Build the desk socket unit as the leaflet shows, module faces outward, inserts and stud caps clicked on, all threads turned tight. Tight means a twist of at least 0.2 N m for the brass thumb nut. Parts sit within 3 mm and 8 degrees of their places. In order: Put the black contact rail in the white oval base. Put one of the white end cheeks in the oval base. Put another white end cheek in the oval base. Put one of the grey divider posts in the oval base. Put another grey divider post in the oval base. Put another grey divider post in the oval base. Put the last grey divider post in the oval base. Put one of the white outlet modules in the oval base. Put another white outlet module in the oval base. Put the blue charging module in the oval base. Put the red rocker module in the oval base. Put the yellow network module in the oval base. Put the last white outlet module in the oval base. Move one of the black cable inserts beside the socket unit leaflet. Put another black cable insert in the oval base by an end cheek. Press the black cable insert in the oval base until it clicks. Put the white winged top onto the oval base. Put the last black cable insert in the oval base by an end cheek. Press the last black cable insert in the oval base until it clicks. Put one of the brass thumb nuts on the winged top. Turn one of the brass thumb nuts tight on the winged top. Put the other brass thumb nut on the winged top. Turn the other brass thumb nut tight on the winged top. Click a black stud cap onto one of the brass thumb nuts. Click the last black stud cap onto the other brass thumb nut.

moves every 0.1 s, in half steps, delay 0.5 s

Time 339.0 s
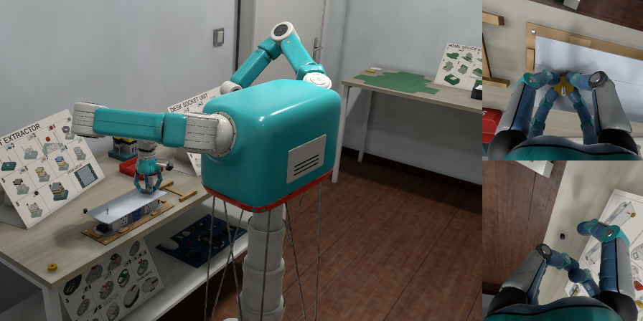C525 R494692711500600500451500587000t500518598i533500623m500519587r467500623e543591735 L426708639502600500528500404018t500514622i513500622m500483623r481500623e398624579

Li474502481m499536474r536502474
Lt500484490i479501486m499529482r529501482
Lt500494497i492500496m500511495r511501495
L498496501500500500500t500501500i501500500m500499500r499500500
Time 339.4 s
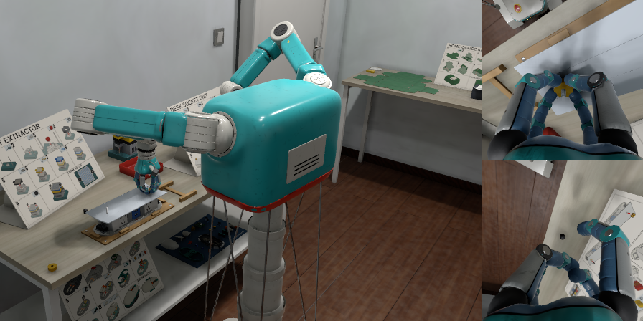C525 R494692711500600500451500587000t500518598i533500623m500519587r467500623e543591735 L426708639502600500468500405018t500512621i511500621m500481623r480500623e399622580

L498496501500492500500t500502500i502500500m500499500r498500500
L499496503500478500500t500503499i502500499m500498499r497500500
L500498500498444501500t500503500i502500499m500497500r496500500
L500498500498410501500t500502500m500497500r497500500
L500498500498396501500m500498500r501500500
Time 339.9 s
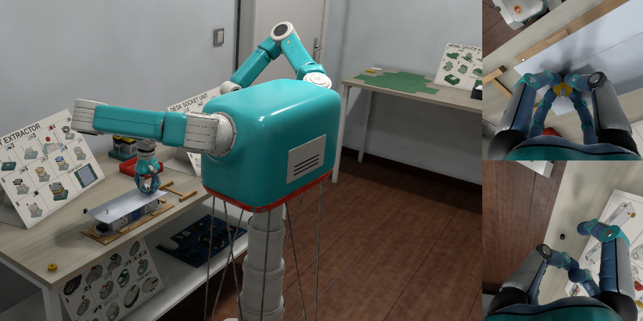C525 R494692711500600500451500587000t500518598i533500623m500519587r467500623e543591735 L426708639502600500468500405020t500513622i513500622m500480623r480500623e399622580

L500496500498392501500m500500499r502500500
L500496500498392501500m500501500
L500498500499394498500
L499498498499392498500i498500499e500506496
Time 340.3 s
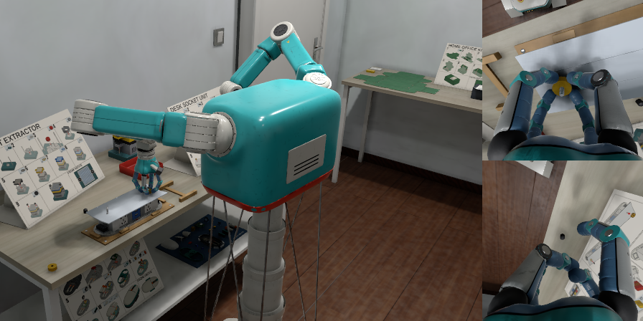C525 R494692711500600500451500587000t500518598i533500623m500520587r467500623e543591735 L425708639501600500498500400027t500517622i517500622m500477623r477500623e399622580

L499498498498392501500i497500499
L500498500498392501500
L500498500498400501500
L499498498498438501500i496500498
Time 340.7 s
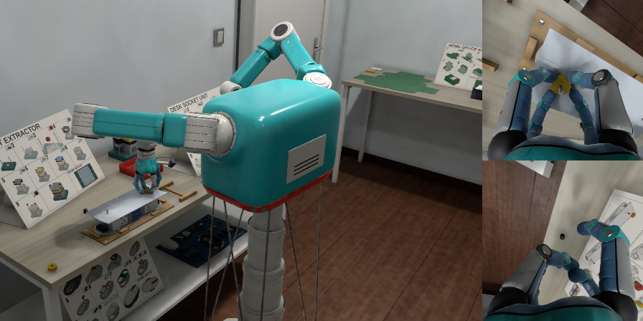C525 R494692711500600500451500587000t500518598i533500623m500519587r467500623e543591735 L425708639501600500570499429028t500518622i518500622m500477623r478500623e398624579

L501498497500478500500i495500498
Lt500499499i495500498
Li495500498
Lt500502501i501500501m500504500r504500500
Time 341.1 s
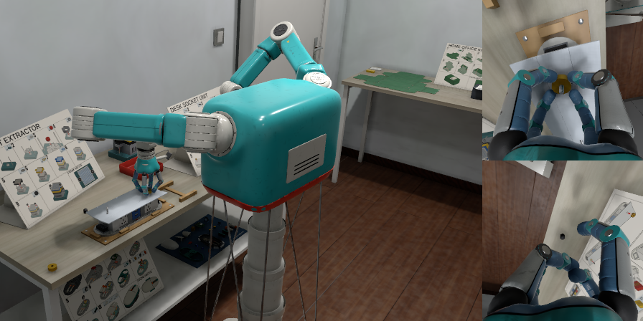C525 R494692711500600500452500587000t500518598i533500623m500519587r467500623e543590735 L425708640502600500600498501028t500518622i519500622m500477623r478500623e398626578

Lt500503501i503500501m500505500r505500500
Lm500505500
Lm500506500r505500500
L502496499500504500500m500504500r503500500
L502496499500512500500t500488495i482500492m500518490r517500491
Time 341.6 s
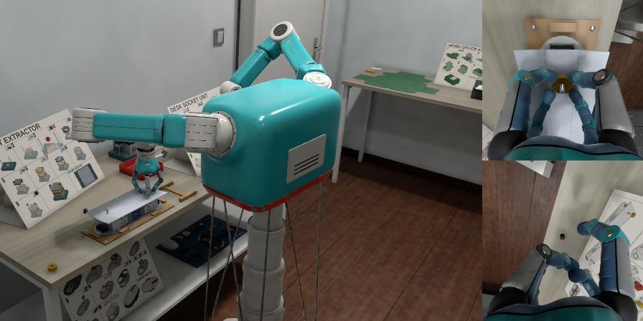C525 R494692711500600500451500587000t500518598i533500623m500519587r467500623e543590735 L425708640501600500598499519028t500518622i518500622m500477623r478500623e398627578

L503496501500524500500t500476487i467500479m500532476r531500477
L503496501502548499500t500471479i460500466m500540462r538500463
L503496501502566499500t500473480m500538464r537500465
L503496501503548501500t500472479i462500468m500536468r537500466
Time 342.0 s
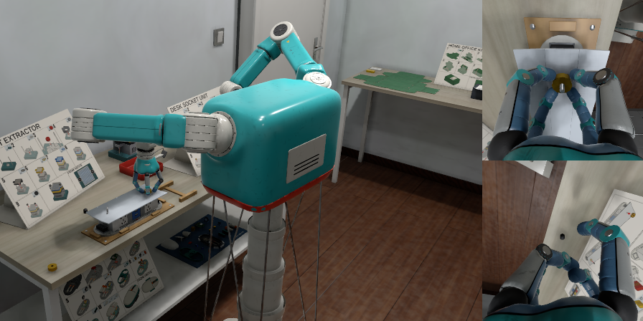C525 R494692711500600500451500587000t500518598i533500623m500519587r467500623e543590735 L425708639501600500598499518026t500521623i521500623m500482624r483500623e398627578

L506496499500520500500i463500469m500533471r536500468
Lm500532472
hold
L505496497t500476486i470500479m500526481r530500478
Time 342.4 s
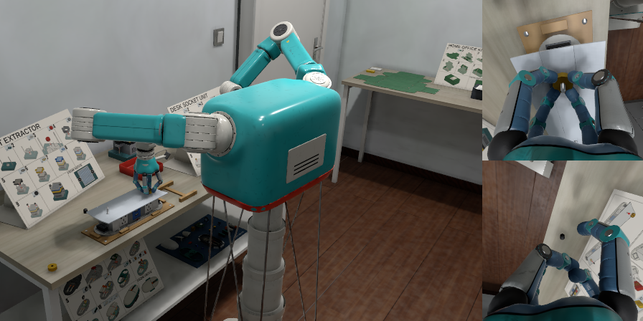C525 R494692711500600500451500587000t500518598i533500623m500520587r467500623e543590735 L425708639502600500600498492018t500519622i517500621m500487621r486500621e398627578

Lt500491496i488500495m500510495r512500494
Lt500501500i501500500m500499500r499500500
Lt500502500i502500500m500498500r498500500
hold
Li499500499
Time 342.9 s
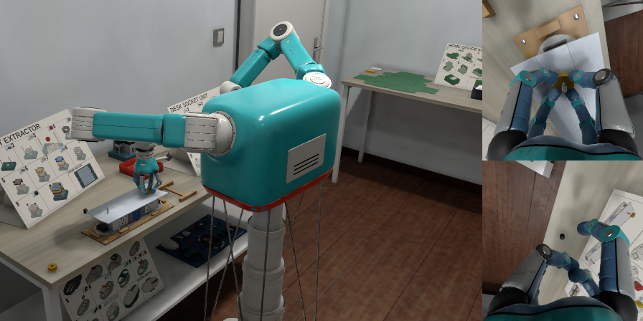C525 R494692711500600500451500587000t500518598i533500623m500519587r467500623e543590735 L425708640502600500598498479018t500520622i517500621m500488620r486500621e398626578

hold
Lt500498500i498500499m500502499
L502496499i497500499m500503499
L502486499
L502474499m500503499
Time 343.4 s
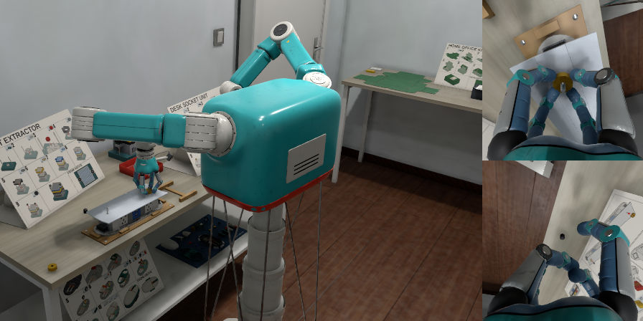C525 R494692711500600500451500587000t500518598i533500623m500519587r467500623e543590735 L425708639502600500597498478024t500522622i521500622m500485622r484500622e398626578

L502452499m500504498e499466498
L502440499i500500499m500497500r496500500
L502456499t500501500i503500501m500493501r495500501
Lt500502500m500492502r495500501
Lt500502501i503500502m500494502
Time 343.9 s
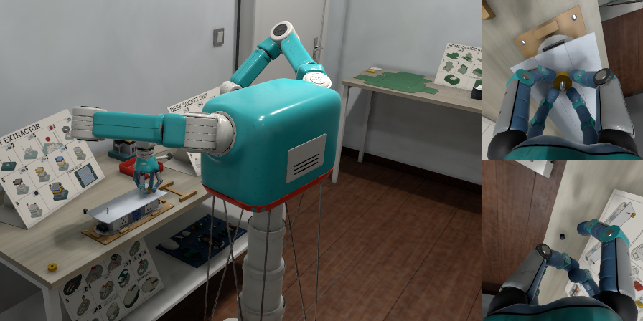C525 R494692711500600500451500587000t500518598i533500623m500519587r467500623e543590735 L425706639502600500597498477023t500520622i520500622m500485621r484500622e398626578

Li502500501r498500501
Li502500501m500498501 E502500
E519499
Lr499500500 E548497
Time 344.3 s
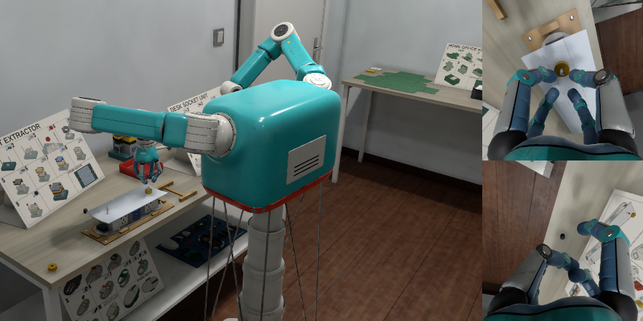C525 R494692711500600500451500587000t500518598i533500623m500519587r467500623e543591735 L425697639502600500597498477025t500521622i520500622m500483621r480500622e398619577

Lm500499500 E578495
E595494
E591494
E565496
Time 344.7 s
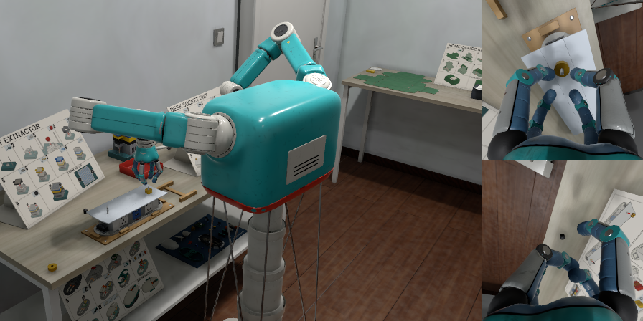C525 R494692711500600500451500587000t500518598i533500623m500519587r467500623e543591735 L425698639502600500597498477031t500522623i522500623m500478623r478500623e398619577

hold
hold
hold
hold
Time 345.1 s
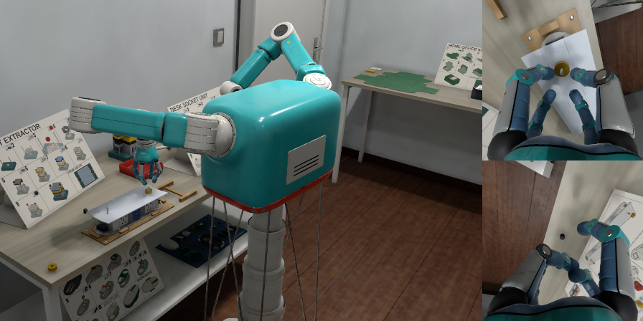C525 R494692711500600500451500587000t500518598i533500623m500519587r467500623e543591735 L425698639502600500597498477032t500522623i523500623m500478623r477500623e398619577

hold
hold
L496468492500478500500t500502500i502500500m500498500r499500500
L489444479500454502500t500506500i506500500m500494500r495500500
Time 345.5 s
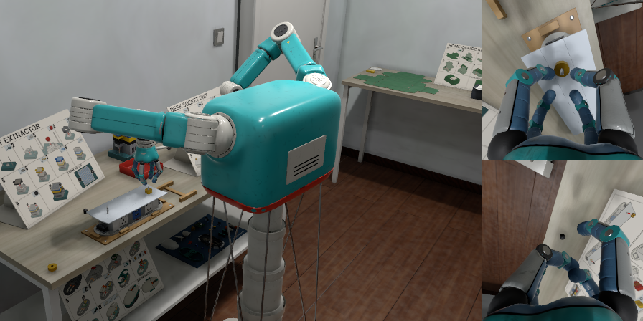C525 R494692711500600500451500587000t500518598i533500623m500519587r467500623e543591735 L425698639502600500597498477032t500522623i523500623m500477623r477500623e398619577

L471456446500438502500
L451484413500430500500i504500500r496500500
L442498395498426498500
L441498391498426500500
L442498393498426500500e521480389
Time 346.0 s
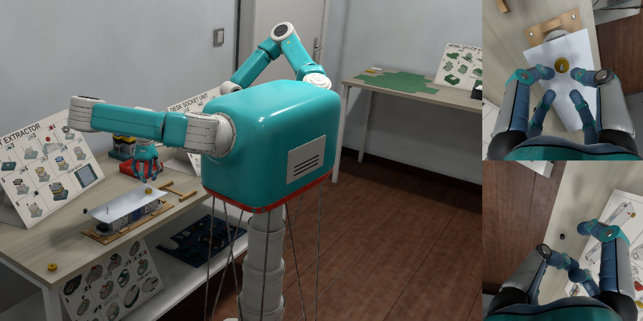C525 R494692711500600500451500587000t500518598i533500623m500519587r467500623e543591735 L424693638502600500599498489034t500523623i523500623m500477623r477500623e398618576

L440500395498426500500e530478396
L440504395500426500500
L442510395498426502500
L444516397498426502500
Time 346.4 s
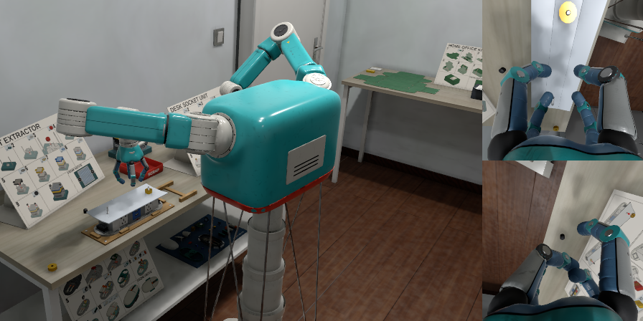C525 R494692711500600500451500587000t500518598i533500623m500519587r467500623e543591735 L413690620501600500592499540043t500528623i528500623m500472623r472500623e397613557

L444524397498426500500
L442528397500426500500
L442532399500426502500
L444534399498426500500
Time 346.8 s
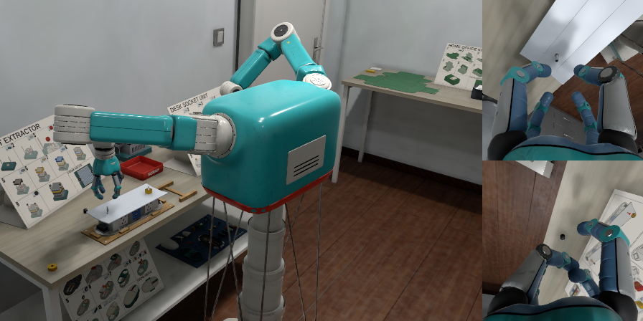C525 R494692711500600500452500587000t500518598i533500623m500519587r467500623e543591735 L400691597501600501556499583044t500528623i528500623m500472623r472500623e403609533

L444534399498428500500
L444536401500430502500
L449538409500436502500
L468544438498456500500
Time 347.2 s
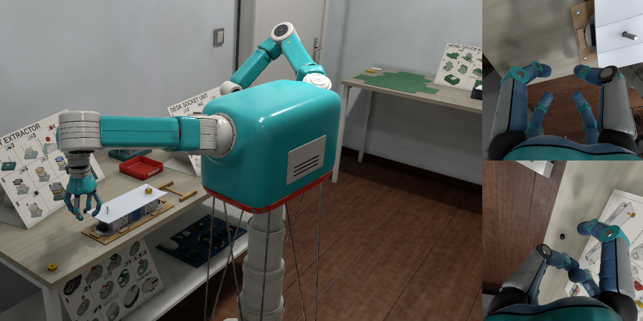C525 R494692711500600500451500587000t500518598i533500623m500519587r467500623e544591735 L387697575501600501503499600044t500528623i528500623m500472623r472500623e412608518

L488546475498480500500e483512517
L498528496500494502500e487510513
L498506500e496502504
Le500502500
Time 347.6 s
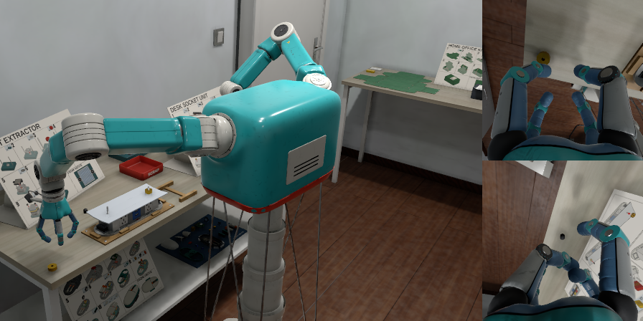C525 R494692711500600500451500587000t500518598i533500623m500519587r467500623e544591735 L375705554500600501451500587044t500528623i528500623m500472623r472500623e416609513

hold
hold
L502508502500510500500
L502518500500522500500
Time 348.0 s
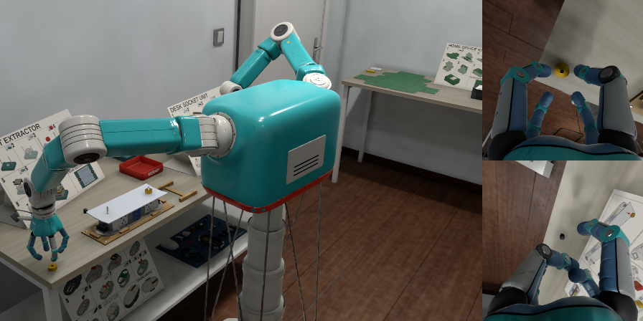C525 R494692711500600500451500587000t500518598i533500623m500520587r467500623e543591735 L371713549500600500438500579044t500528623i528500623m500472623r472500623e414611514

L502522500498526500500
L500522500498524500500
L500522500500514500500
L502522498
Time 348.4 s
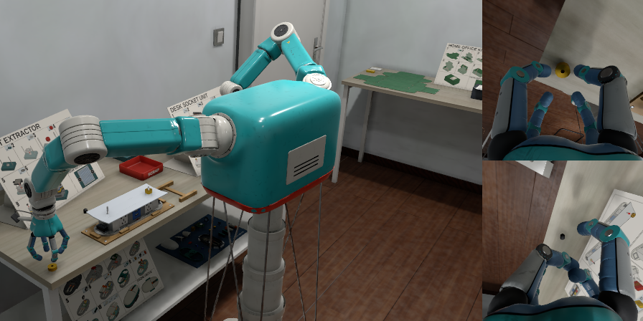C525 R494692711500600500451500587000t500518598i533500623m500519587r467500623e544591735 L371713548500600500439500579044t500528623i528500623m500472623r472500623e414611514

L502520498
L502516500
L500508500
L500502498
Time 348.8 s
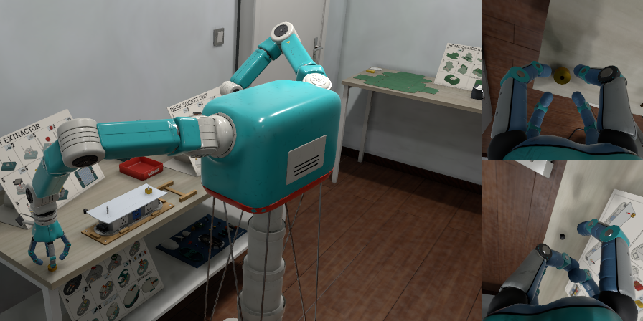C525 R494692711500600500451500587000t500518598i533500623m500519587r467500623e544591735 L371719549500600499454500589044t500528623i528500623m500472623r472500623e412614516

hold
hold
Lt500495500i496500500m500504500r504500500
Lt500487500i488500500m500511500r512500500
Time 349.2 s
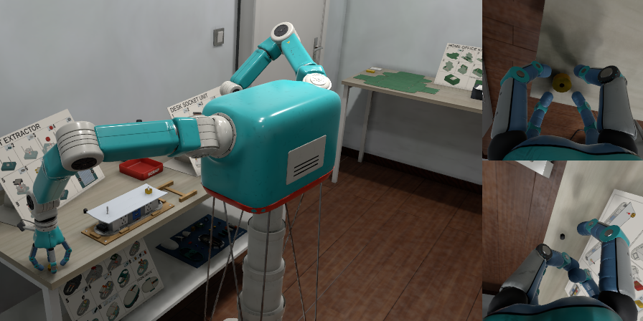C525 R494692711500600500451500587000t500518598i533500623m500519587r467500623e544591735 L372723549500600500454500589044t500528623i528500623m500472623r472500623e410617518

Li488500500m500511500
Lt500494500i494500500m500510500r505500500
Lt500497500i495500500m500505500r505500500
Lt500494497i493500497m500507497r507500497
Lt500486493i481500490m500518490r519500490
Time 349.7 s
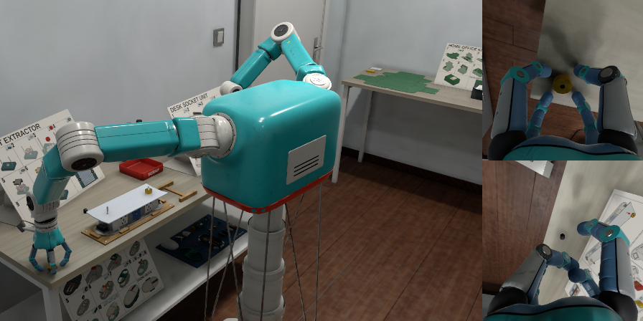C525 R494692711500600500451500587000t500518598i533500623m500519587r467500623e544591735 L371723549500600500454500589042t500527623i528500623m500472623r473500623e410617518

L502498500t500481489i475500484m500526484r526500484
Lt500488494i484500491m500517491r517500491
Li486500492m500515492r516500492
Li486500493
